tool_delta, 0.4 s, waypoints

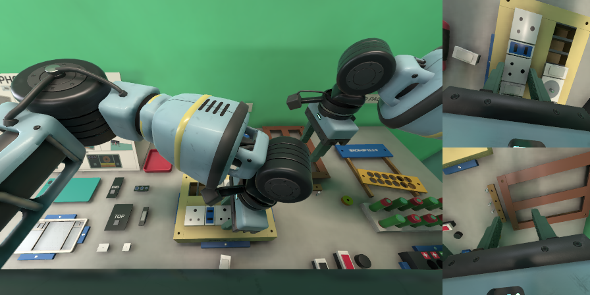R 235 323 269, 0 100 0, -2 0 100, 55. L 13 384 118, -36 93 -1, -2 0 100, 43. Base. Head 0 50. Camera 448, 0 77 64, 100 0 0

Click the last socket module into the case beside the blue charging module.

R500500500 L500501499500499500515 B500500500 E500500
